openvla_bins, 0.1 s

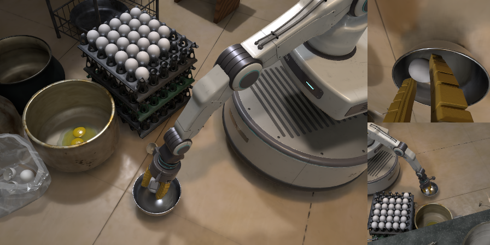R -96 215 1036, -32 67 66, 94 30 15, 46. Camera 1012, 6 -60 -80

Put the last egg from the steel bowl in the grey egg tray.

128 123 121 128 127 127 105
